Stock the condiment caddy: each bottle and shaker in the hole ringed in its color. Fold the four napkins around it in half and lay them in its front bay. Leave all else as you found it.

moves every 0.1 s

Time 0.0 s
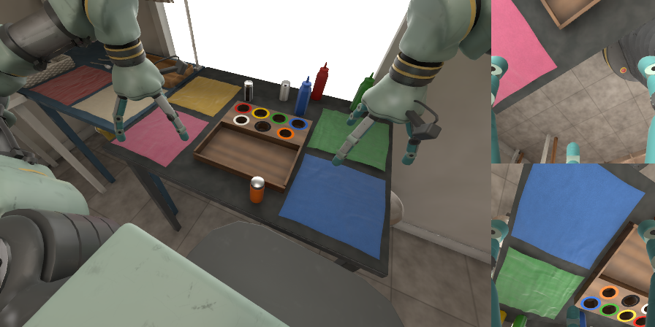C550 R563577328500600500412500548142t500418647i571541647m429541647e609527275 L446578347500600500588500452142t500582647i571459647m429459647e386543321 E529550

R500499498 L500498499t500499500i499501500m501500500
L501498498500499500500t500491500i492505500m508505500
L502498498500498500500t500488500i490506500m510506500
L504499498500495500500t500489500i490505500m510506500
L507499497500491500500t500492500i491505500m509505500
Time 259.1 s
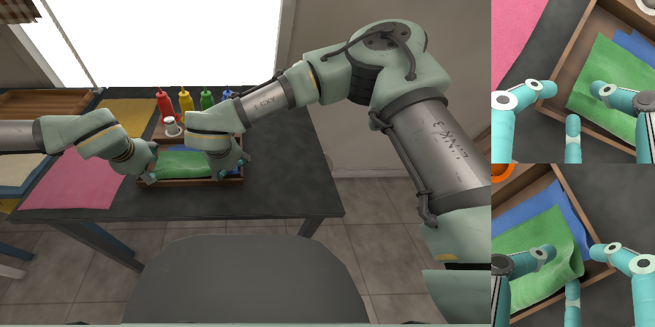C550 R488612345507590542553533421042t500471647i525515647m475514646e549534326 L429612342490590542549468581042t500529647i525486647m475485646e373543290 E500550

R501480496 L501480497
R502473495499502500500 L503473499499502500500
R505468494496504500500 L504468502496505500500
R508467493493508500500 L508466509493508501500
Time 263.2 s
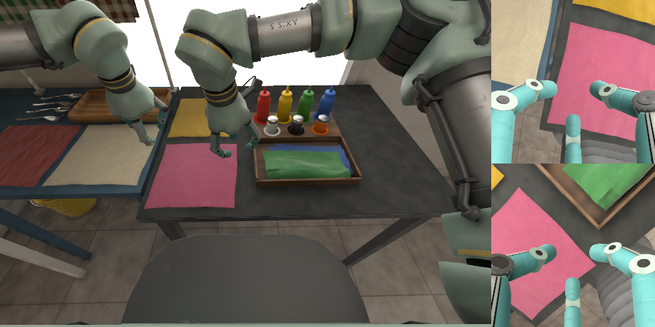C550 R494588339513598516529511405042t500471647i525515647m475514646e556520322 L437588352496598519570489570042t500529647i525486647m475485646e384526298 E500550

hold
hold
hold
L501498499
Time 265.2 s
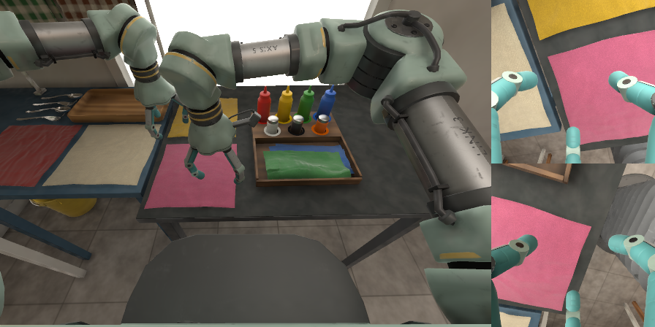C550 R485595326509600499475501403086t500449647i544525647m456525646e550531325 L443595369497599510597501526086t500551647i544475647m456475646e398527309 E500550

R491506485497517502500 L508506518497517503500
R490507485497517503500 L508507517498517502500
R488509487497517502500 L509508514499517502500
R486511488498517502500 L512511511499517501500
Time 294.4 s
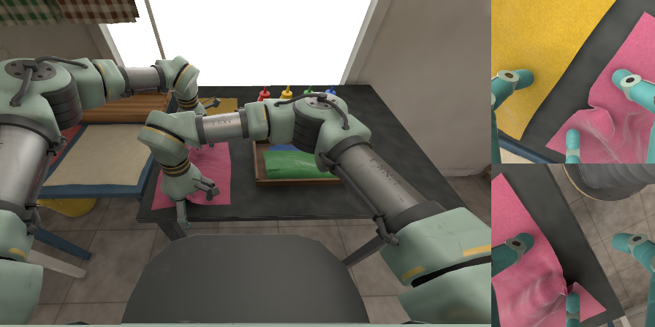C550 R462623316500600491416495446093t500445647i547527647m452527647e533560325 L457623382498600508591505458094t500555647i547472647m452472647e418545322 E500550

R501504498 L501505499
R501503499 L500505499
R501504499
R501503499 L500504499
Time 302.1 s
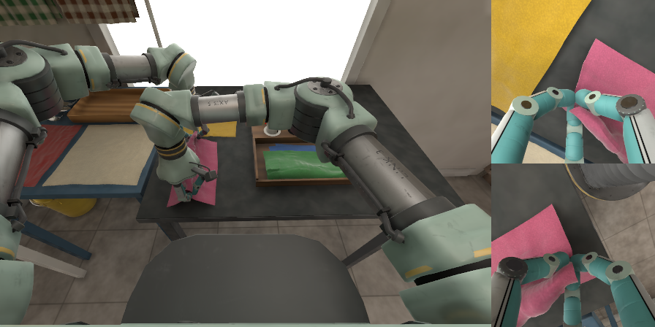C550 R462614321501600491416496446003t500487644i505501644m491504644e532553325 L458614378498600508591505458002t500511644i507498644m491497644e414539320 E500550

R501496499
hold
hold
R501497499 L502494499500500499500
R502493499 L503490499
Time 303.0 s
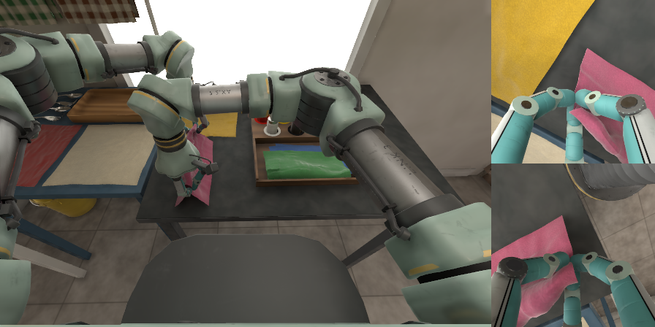C550 R463608321501600491417496444003t500487644i505501644m491504644e533548325 L458607378500600507591503459002t500511644i507498644m491497644e415534320 E500550

R510467500500497500500 L503466501500496500500
R514467501500495500500 L504467501500496500500
R519471501500493499500 L506471500500494499500
R525476501500491498500 L508476500501491499500
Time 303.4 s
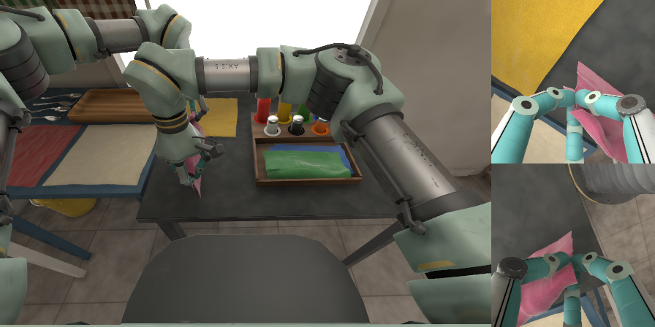C550 R468597322502600492420496440003t500487644i505501644m491504644e537539325 L460596379500600507593503464002t500511644i507499644m491497644e416528319 E500550

R530483502500490497500 L509483499501489498500
R533489503501488497500 L510489498501488498500
R535493504501488498500 L511493497501488497500
R535495504501487498500 L511494496501488498500
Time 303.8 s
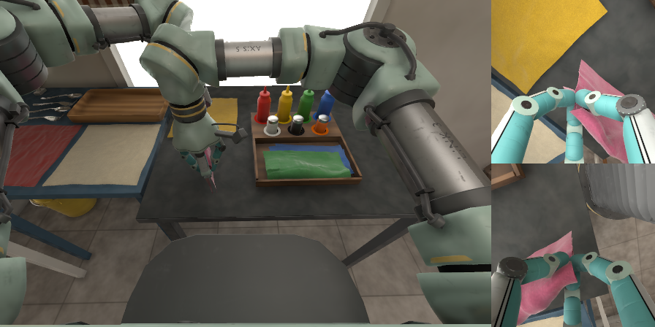C550 R479592323506600493429499429003t500487644i505501644m491504644e545534325 L463591379501600509598501478002t500511644i507499644m491497644e418526319 E500550

R535495504500488497500 L512495496501488498500
R535495504501487497500 L512495495501487498500
R535494505501488497500 L512495495501487497500
R534495506501487498500 L512494494501487497500
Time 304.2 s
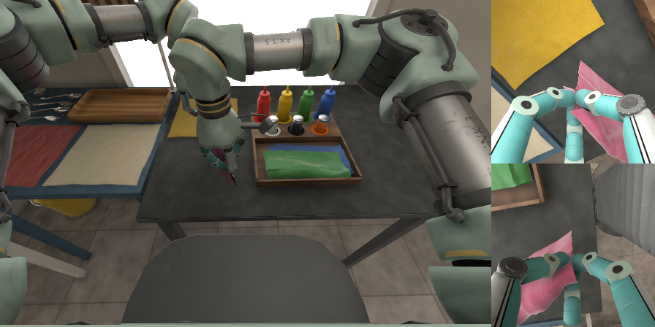C550 R491591325510599495441502419003t500487644i505501644m491504644e555530325 L467590377503599510600498494002t500511644i506499644m491497644e418526319 E500550

R534494506501487498500 L512494494501488498500
R534495506501487497500 L512494493501488498500
R534495507502488497500 L513495492502488498500
R534495508502488497500 L513495492502487498500
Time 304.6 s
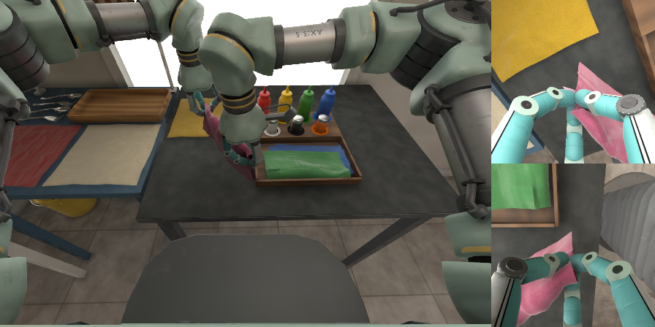C550 R503589328513599498455505411003t500487644i505501644m491504644e565526323 L471588376504599512599495509002t500511644i506499644m491497644e418525319 E500550

R534495508502487498500 L513495492502487498500
R533494508502487498500 L514494492502487498500
R533496509502487498500 L515495492502488498500
R533496510502488498500 L516496493502488498500
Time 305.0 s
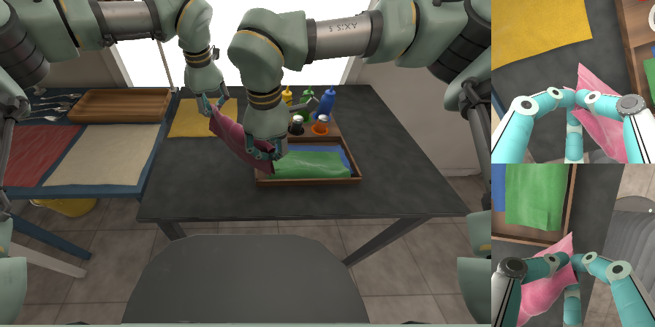C550 R515588332516599503470508405003t500487644i505501644m491504644e575522320 L476587373504599515597492525002t500511644i506499644m491497644e419524319 E500550

R533497511502488498500 L516497494502488497500
R532498511502489498500 L517498494502488497500
R532498512503489497500 L518499495503489498500
R532499513503489497500 L519499494503489498500
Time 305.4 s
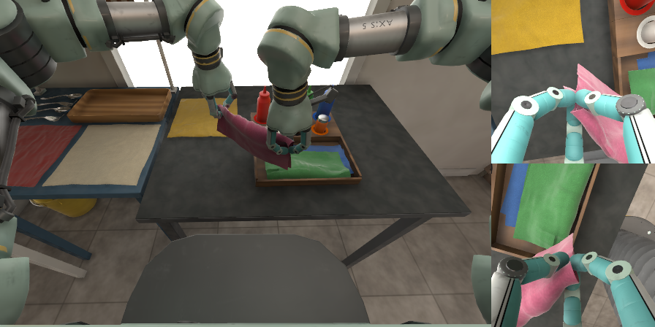C550 R527587336517598508484511402003t500487644i505501644m491504644e585520316 L482587372505598518592488539002t500511644i506499644m491497644e422524319 E500550

R532499513503489498500 L519499495503489498500
R531499513503489498500 L519498494503488498500
R531499514503489498500 L519499494503489498500
R531498514503488498500 L520498494503489498500
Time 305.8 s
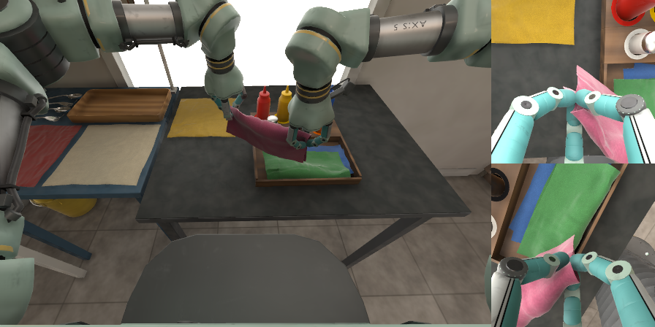C550 R538588342518597514499515401003t500487644i505501644m491504644e594519312 L489587370504597523585485551002t500511644i506499644m492497644e426524320 E500550

R531498514504488498500 L520499494503489498500
R530498514504488499500 L521499493503488499500
R531499515504488499500 L521499493503488499500
R530499516503489499500 L522499493503488499500
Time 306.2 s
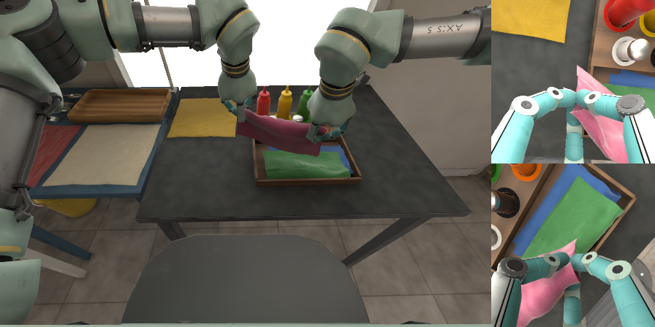C550 R550587348517596521514519403003t500487644i505501644m491504644e603520307 L496587369502596527576481562002t500511644i506499644m492497644e432523322 E500550

R530499516504489498500 L523499493504488499500
R529498516504488498500 L523499493504488499500
R530498516504488499500 L523498493504488499500
R529499516504488499500 L523498493504488499500
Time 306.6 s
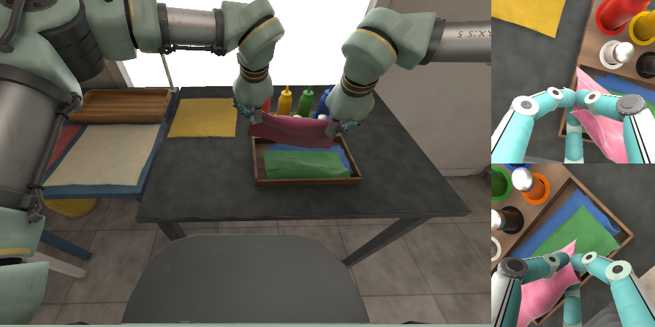C550 R560587354515595527528523407002t500487644i505501644m491504644e611521301 L504587367499595531566477572002t500511644i506499644m492497644e440523322 E500550

R528500518505488499500 L523499495504488499500
R525501521505488499500t500504499 L522501498505489499500
R520502525506489499500 L518503503506489499500
R515503527507490500500 L514504506507490499500
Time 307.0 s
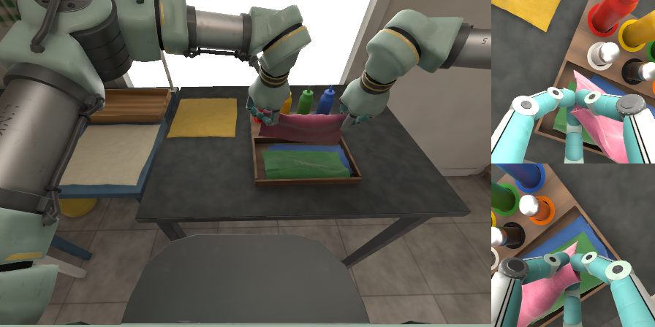C550 R570588362511593535542527413002t500487644i505501644m491504644e617525297 L512587366495593536555472579002t500511644i506499644m492497644e449523322 E500550

R510503525507492500500t500504498i492497496m507497496 L509504509507492499500
R506503521507494500500 L506503509506494500500
R503502515505496500500 L503502506505496500500
R501500509504497500500 L501501504
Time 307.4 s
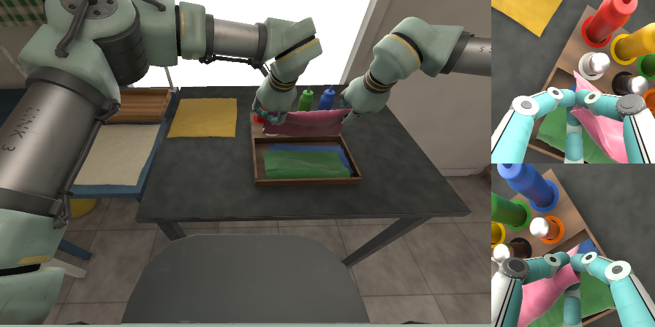C550 R573590371508590543549534420002t500488644i505501644m491504644e618528297 L515589370492590542548466581002t500511644i506499644m492497644e454524322 E500550

R500499504 L500500501502499500500
hold
hold
hold
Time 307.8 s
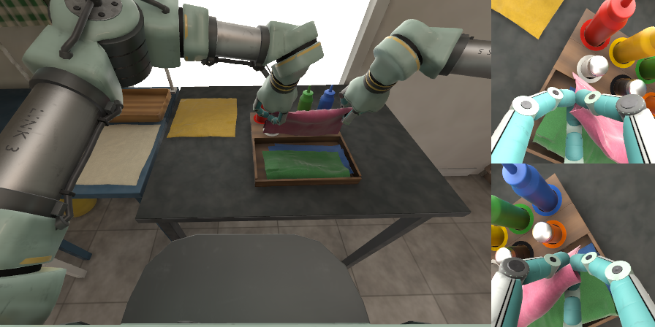C550 R573590372507589544550535421002t500488644i505501644m491504644e618529297 L516589371491589544547465581002t500511644i506499644m492497644e455524322 E500550

hold
hold
R498498498 L497499499
R497498498 L496499499
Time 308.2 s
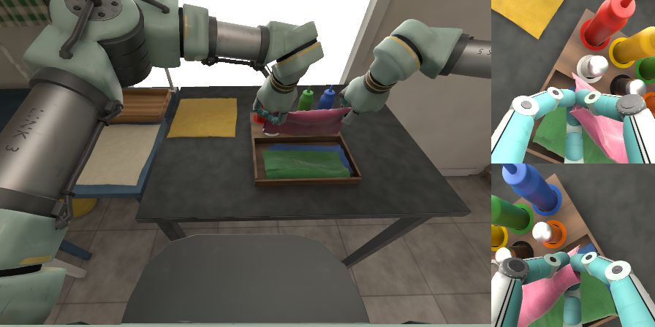C550 R573590372507589544550535421002t500488644i505501644m491504644e618529297 L516589371491589544547465581002t500511644i506499644m492497644e455524322 E500550

hold
hold
hold
hold
R499500499 L499499499
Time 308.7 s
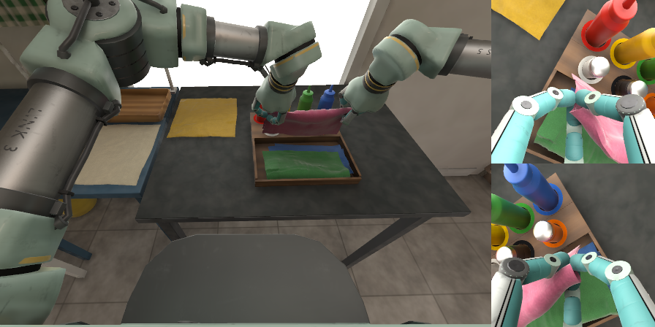C550 R573590372507589544550535421002t500488644i505501644m491504644e618529297 L515589371491589544547465581002t500511644i506499644m492497644e454524322 E500550

R499501499 L499501499
R499505499 L499505499
R499508499 L499509499
R499512500 L499513500501500500500
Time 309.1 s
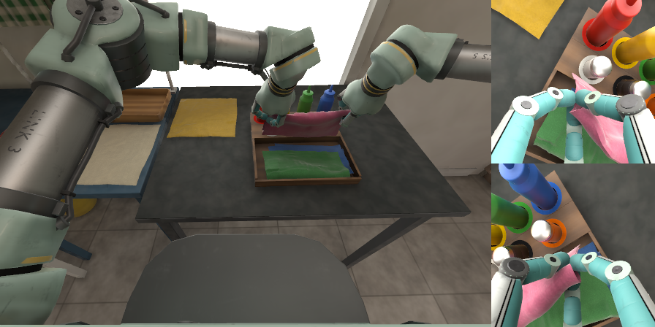C550 R573592372507589544550535421002t500488644i505501644m491504644e618530297 L515592371491589544547465581002t500511644i506499644m492497644e454525323 E500550

R499515500501500500500 L499515500
R499517500502500500500 L499517500502500500500
R499518500 L499517500
R499518500502500500500 L499518500502500500500
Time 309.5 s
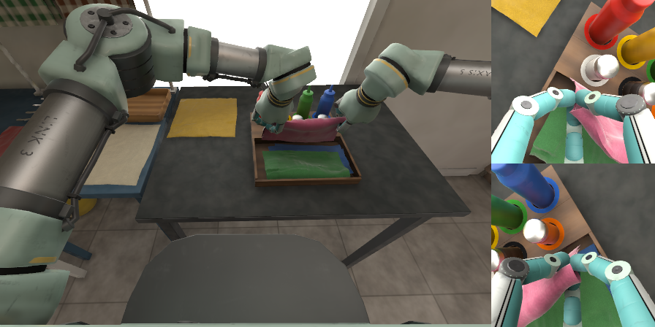C550 R573599373507589546550537421002t500488644i505501644m491504644e619534298 L515598371491589545547464580002t500511644i506499644m492497644e455529324 E500550

R499517499 L499517499
R499516495502500500500 L499517495502500500500
R499514491503500500500 L499514490503500500500
R500511486504500500500 L499511486504500500500
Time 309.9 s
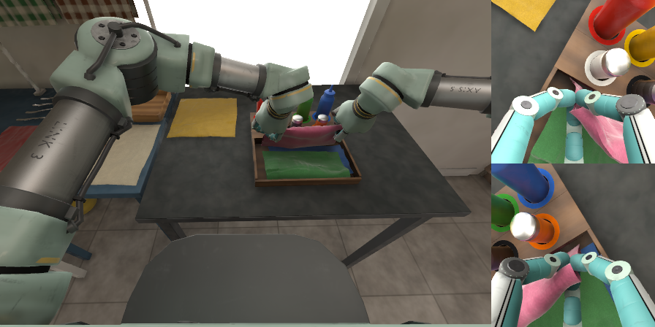C550 R573605371507587548550539422002t500488644i505501644m491504644e620538298 L515604370491587548547461579002t500511644i506499644m492497644e455533324 E500550

R500508483504500500500 L499509483504500499500
R500507481504500500500 L499508482503500499500
R499508481503500500500 L500508481503500500500
R499508482503500500500 L500508482503500500500
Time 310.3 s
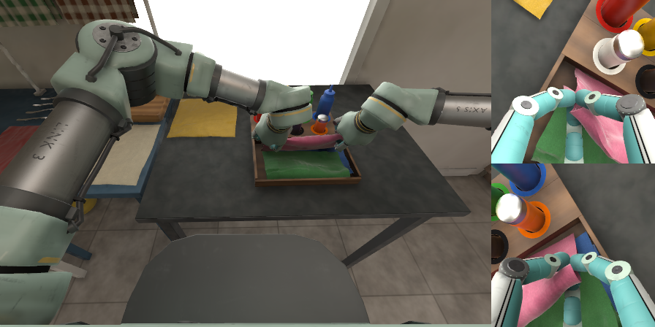C550 R573609365507585552549543424002t500488644i505501644m491504644e623540294 L515608364491585552547458578002t500511644i506499644m492497644e454534325 E500550

R499507482503500500500 L500508481503500500500
R500507481503500500500 L499507482503500500500
R500507481503500500500 L499506481503500500500
R500507481503500500500 L499506481504500500500
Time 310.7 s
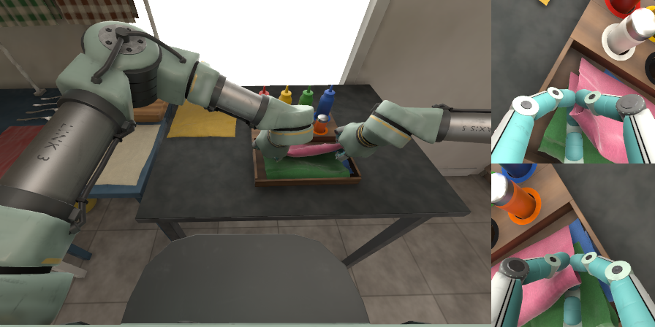C550 R573612359507583555549546426002t500488644i504501644m491504644e626543291 L515611358491583555547455576002t500511644i506499644m492497644e455534325 E500550

R499506482503500500500 L499506482504500500500
R499505484503500500500 L499506484
R499504486 L500505487502499500500
R499503490502500500500 L500503490
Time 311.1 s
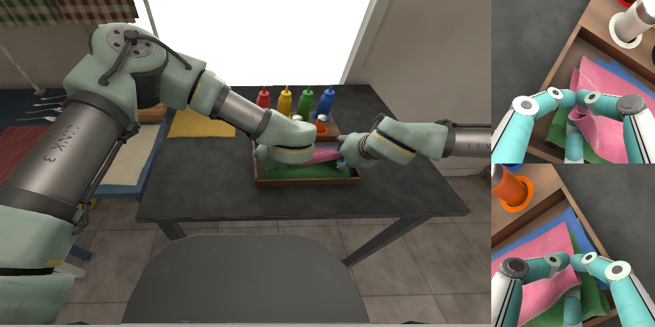C550 R573614354507581558549548427002t500488644i504501644m491504644e628545289 L516613353491581558547452574002t500511644i506499644m492497644e457535325 E500550

R499501494 L499501493
hold
R499499498
L499499499
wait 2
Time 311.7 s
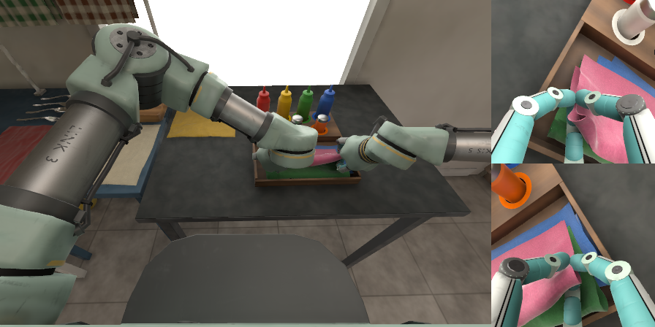C550 R573614353507581559549549428002t500488644i504501644m491504644e629546288 L516614351491581558546452574002t500511644i506499644m492497644e458535325 E500550

R500498499t500502499i495498497m505498497 L499498499t500499500i495501498m506502498
R500497499t500493501i506505501m496503500 Lt500508502i506495501m496496501
Rt500484502i519512502m486509502 L498497499t500518502i517488502m485489502
R500496499t500482502i523514502m482511502 L498497499t500520502i521486503m481488502
Ri518511502 L498497499
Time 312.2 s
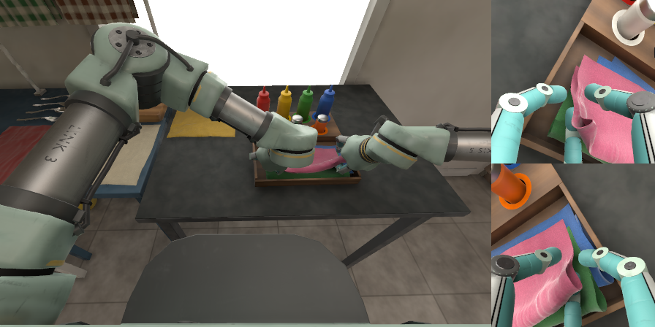C550 R573614353507581559549549428030t500474646i518510646m480511646e629546288 L515613352491581558546452574031t500526646i519490646m481489646e458535325 E500550

R500497499 L498497499
R500497499 Lm496498500
L498497499
R500497499
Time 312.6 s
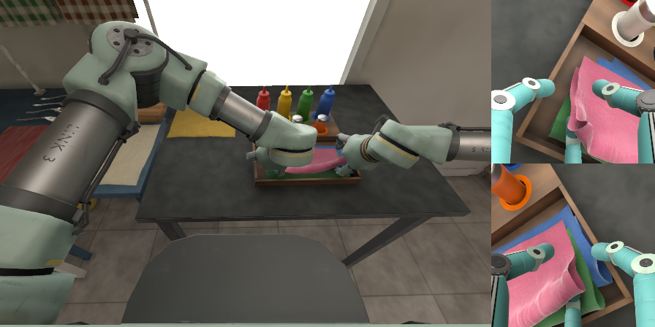C550 R574614353507581559549549428047t500468647i527516647m472516646e629546287 L515613352491581558546452574048t500532646i527484647m473484646e458534325 E500550

R500497499 L498497499
R500497499
R500497499 L498497499
R500497499 L498497499
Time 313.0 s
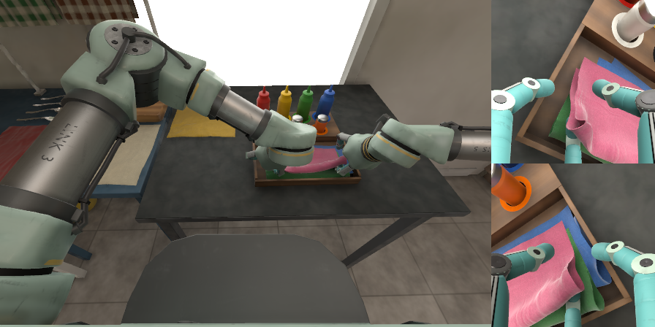C550 R574613353507581559549549428047t500468647i527516647m472516646e630546287 L515612352491581558546452574048t500532646i528484647m472484646e457534325 E500550

R500497499
R500497499e499496501 L498498499
hold
hold
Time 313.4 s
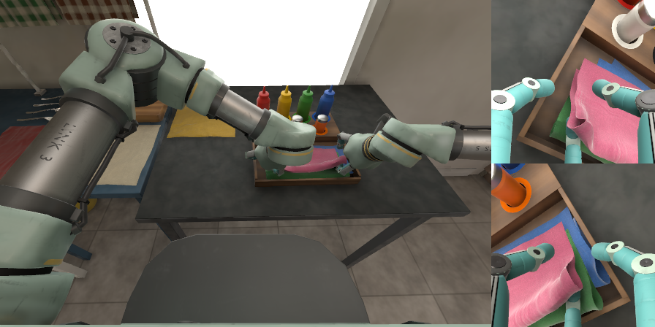C550 R574613353507581559549549428047t500468647i527516647m472516646e630545287 L514612352491581558546452574048t500532646i528484647m472484646e457534325 E500550

hold
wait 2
R500498498 L498498498
R501498497 L497498497
R502497496499500499500 L496497495
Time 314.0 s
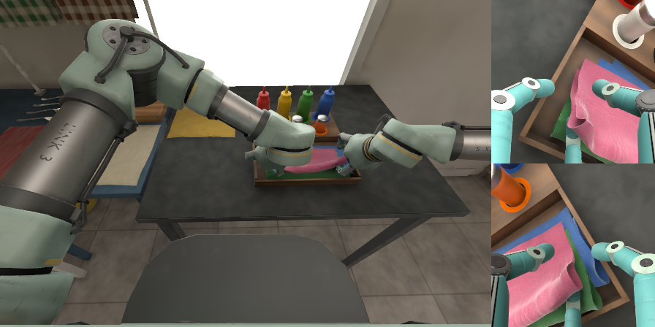C550 R575613353507581559549549428047t500468647i527516647m472516646e630545286 L514612351491581558546452574048t500532646i528484647m472484646e457534325 E500550

R504497494 L495497494499500500500
R505496493498500500500 L494497493
R506497493498500500500 L493497493498500500500
R505496493498500500500 L493497492498500500500
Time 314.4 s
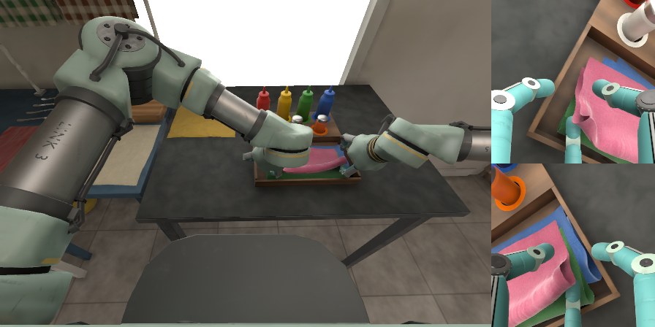C550 R577612351507582557549547427047t500468647i527516647m472516646e631544284 L512612349491582557547453575048t500532646i528484647m472484646e455533325 E500550

R505497493 L492496492498500500500
R505497493498500500500 L493496493498500500500
R505497493 L494497494
R504497494 L495498495499500500500
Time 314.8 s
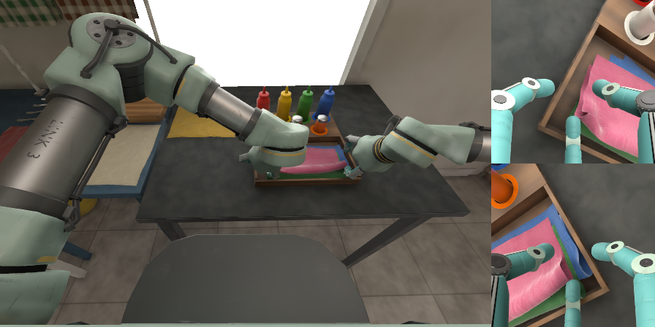C550 R579612349507583555549545426047t500468647i527516647m472516646e633544281 L510611347491583555547455576048t500532646i528484647m472484646e453532325 E500550

R502497496 L496498496499500500500
R501498497499500500500 L497498497
hold
hold
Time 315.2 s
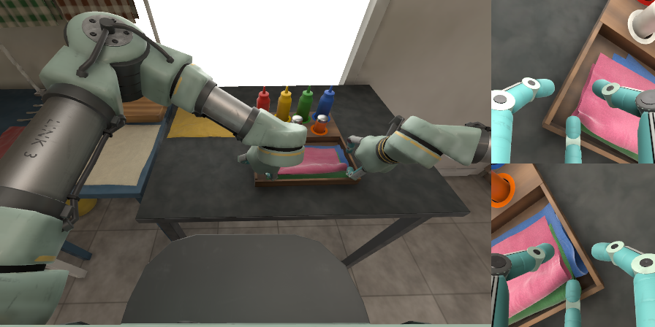C550 R580612348507584554549545425047t500468647i527516647m472516646e633544280 L509611346491583554547456576048t500532646i528484647m472484646e452532325 E500550

hold
R500496499 L498495498499500500500
R500493498499500499500 L497490498498500500500
R501487498498500499500 L496481498496501500500
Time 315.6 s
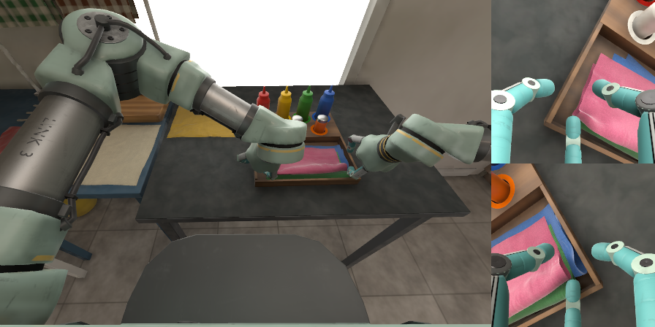C550 R580610348507584554550544425047t500468647i527516647m472516646e633544280 L509609346491584553547457577048t500532646i528484647m472484646e451531325 E500550

R500482497496500500500 L494475498495502500500
R499475496494502501500 L489473503494506502500
R496473494493503501500 L484477509493510504500
R490476493493506501500 L481486515494514505500
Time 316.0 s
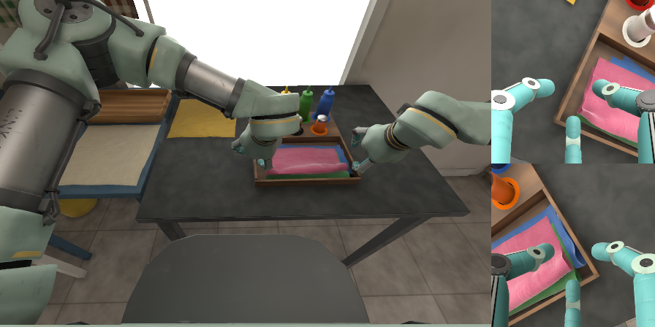C550 R580603346507588548547539421047t500468647i527516647m472516646e633540280 L505601348492588547555464576048t500532646i528484647m472484646e445525324 E500550

R485483492493508501500t500495500i504502500m497502500 L481495517495516505500t500504500i504498500m496498500
R481490492494509502500t500487500i511507500m489506500 L481501518497517505500t500513500i511493500m489494500
R480494491495510502500t500482500i516509500m484509500 L481502518497517506500t500518500i516491500m484491500
R479496491495510502500t500486500 L482502518497517506500
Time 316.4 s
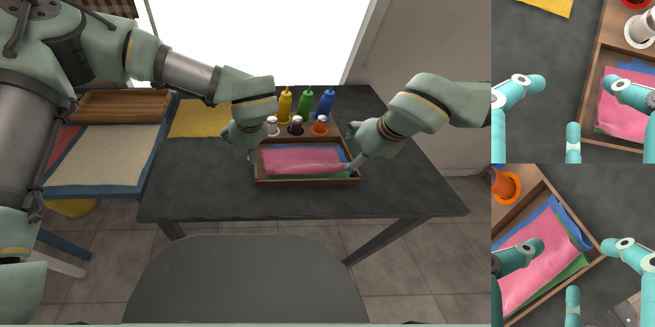C550 R574599343510591540537534414075t500454647i539522647m461522647e629535285 L499601354495590544572472564076t500547647i539478647m461478647e436525323 E500550

R479496490495510502500e482490521 L482501518497517506500
R479496491495510502500e483491520 L482501518497517505500m497498500
R479496491495510503500e482493519 L481501518498517505500
R479496492495511503500 L482501518498517505500
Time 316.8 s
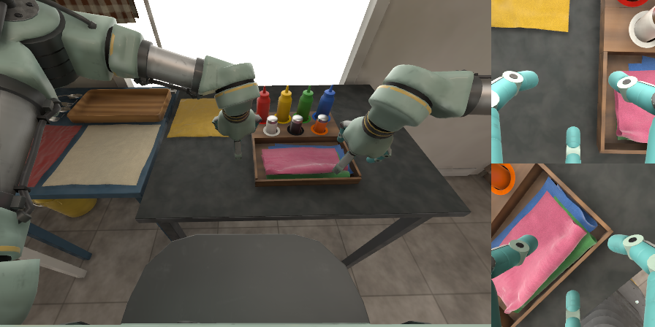C550 R567598340512594533525529408085t500449647i544525647m456525646e623532292 L493602361498591541585480548086t500551646i544475647m456475647e429525322 E500550

R479496491495511503500 L482501518498516506500
R480496491495510502500 L482501518497516506500
R480496491495510502500 L482501518497517506500
R479497491495510502500 L482502518497517506500
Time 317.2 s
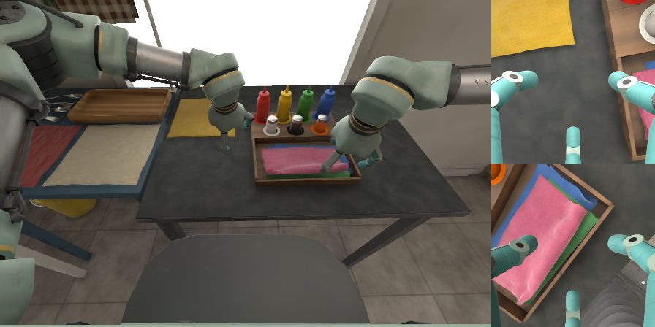C550 R560597337513596525511524404085t500449647i544525647m456525646e618530298 L487603368500593538595488530086t500551646i544475647m456475647e425525321 E500550

R479497491496510502500 L482502517497517506500
R479496491496510503500 L482502517497517505500
R480496492495510503500 L482501518497517505500
R480496492495510503500 L482502518497517506500
